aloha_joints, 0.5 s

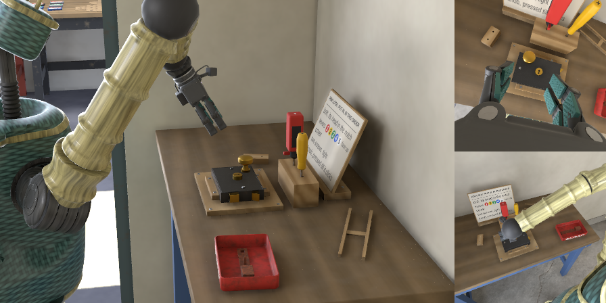R joints 157 23 51 124 -70 -66 103, 593 -46 204, 46 -19 -87, -39 -92 0, 70. Torso joints 468. Base. Camera -382 -1690 852, 49 79 -36, 85 -53 0
[2.733, 0.394, 0.895, 2.172, -1.220, -1.148, 1.805, 0.63, 0.468, 0.000, 0.000, 0.000]

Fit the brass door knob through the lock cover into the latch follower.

done
